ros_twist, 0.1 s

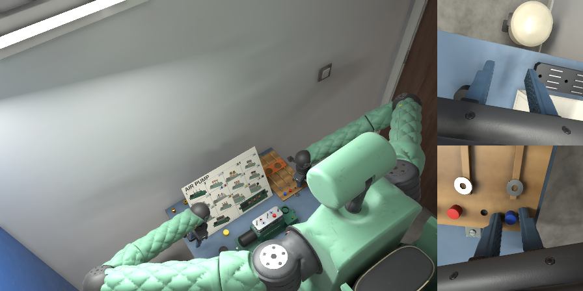R 541 -299 23, 0 0 -100, 34 -94 0, 24. L 535 338 124, 0 27 -96, 100 0 0, 42. Base. Camera -205 496 1636, 58 -28 -76, -53 -84 -10

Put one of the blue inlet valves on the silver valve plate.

right_twist: {linear: {x: 0.000, y: 0.001, z: 0.000}, angular: {x: -0.05, y: 0.00, z: 0.00}}
right_gripper: {position: 0.024}
left_twist: {linear: {x: 0.000, y: 0.000, z: 0.000}, angular: {x: 0.00, y: 0.00, z: 0.00}}
left_gripper: {position: 0.042}
cmd_vel: {linear: {x: 0.000, y: 0.000}, angular: {z: 0.00}}
